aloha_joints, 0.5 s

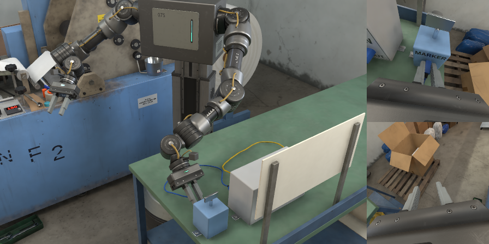R joints 30 46 -22 121 -65 -57 -76, 589 -332 168, 80 4 -59, 4 -100 0, 42. L joints 59 13 -66 44 -12 -78 -73, 767 336 54, 47 66 -58, 82 -57 0, 15. Torso joints 758. Base. Camera 1649 625 912, -80 -31 -51, -36 93 0
[1.036, 0.234, -1.153, 0.776, -0.212, -1.354, -1.271, 0.14, 0.524, 0.807, -0.377, 2.111, -1.142, -1.002, -1.323, 0.38, 0.758, 0.000, 0.000, 0.000]

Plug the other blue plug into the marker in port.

[1.038, 0.232, -1.153, 0.769, -0.212, -1.350, -1.272, 0.38, 0.524, 0.807, -0.378, 2.110, -1.142, -1.002, -1.324, 0.38, 0.758, 0.000, 0.000, 0.000]
